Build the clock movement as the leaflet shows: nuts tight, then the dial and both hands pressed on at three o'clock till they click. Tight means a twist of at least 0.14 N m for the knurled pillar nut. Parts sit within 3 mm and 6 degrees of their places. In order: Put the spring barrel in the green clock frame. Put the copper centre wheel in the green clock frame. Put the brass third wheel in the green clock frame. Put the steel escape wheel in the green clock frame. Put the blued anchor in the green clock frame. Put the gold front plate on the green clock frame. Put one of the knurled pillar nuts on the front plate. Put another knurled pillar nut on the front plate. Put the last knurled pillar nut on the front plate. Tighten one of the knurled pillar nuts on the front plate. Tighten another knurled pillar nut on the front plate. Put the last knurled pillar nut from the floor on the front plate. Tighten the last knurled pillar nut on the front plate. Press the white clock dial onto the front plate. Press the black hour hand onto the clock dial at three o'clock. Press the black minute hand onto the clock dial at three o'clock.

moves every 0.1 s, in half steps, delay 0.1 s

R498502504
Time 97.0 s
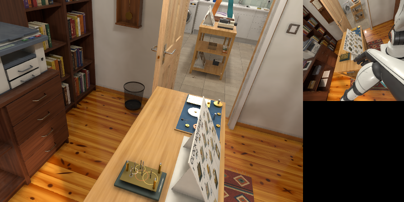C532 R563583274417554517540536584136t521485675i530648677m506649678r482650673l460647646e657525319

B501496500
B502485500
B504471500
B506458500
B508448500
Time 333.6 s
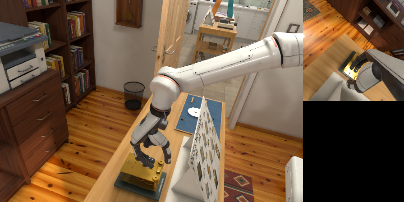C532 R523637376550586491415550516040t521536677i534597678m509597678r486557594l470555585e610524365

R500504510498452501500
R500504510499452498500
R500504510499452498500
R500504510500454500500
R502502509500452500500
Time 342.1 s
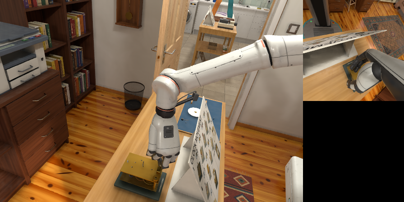C532 R526644395482588544530547417040t521536677i534597678m509598678r486557594l470555585e608525371

R494524499506438501500
R495532504502488499500
R500526510496542495500
R503520513495584494500
R506518513496602495500i501506501m499503501
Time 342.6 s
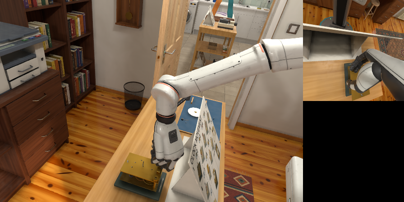C532 R526647394476588541543548423036t521536677i533592677m509595677r486557594l470555585e607527370

R510518513500604500500i501507501
R512518511501600502500i501509502m499504502
R512516508501596502500i501509502m500505502
R512518506503596500500i502510503m500506503
R512518503503596500500i502511503
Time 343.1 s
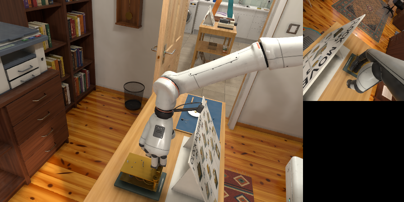C532 R530648394521589541462546420036t521536677i533593677m509595677r486557594l470555585e607527373

R513518500504592499500i502512503m500506503
R509518498505586493500
R506518495508580488500i502513502m500506502
R503518495508582484500i502513502
R502518496505586481500i502514502m500507502
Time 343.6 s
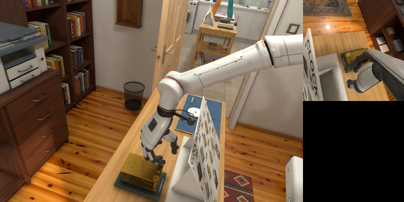C532 R533647391549586513418551474037t521536677i533594677m509596677r486557594l470555585e610525372

R501518494504592479500m500507503
R502518496503596485500i501514503
R503518495501600492500i501514502m500508503
R503518495501600494500
R502520496501598494500i501515502
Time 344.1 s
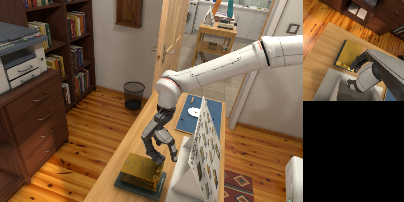C532 R532646387548580465434559546038t521536677i533596678m508596678r486557594l470555585e608526373

R500518497499596496500m501508503
R500514497498596494500i502515502m501509503
R497512500492600493500
R495510504488602494500i502514502
R497510505489572496500
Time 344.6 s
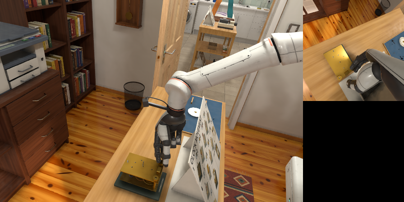C532 R528646385499578438498562578040t521536677i534598678m509598678r486557594l470555585e614522373

R498512504495528497500
R500512503498506497500
Ri502511501
Rm501505501
R500502503i501510501
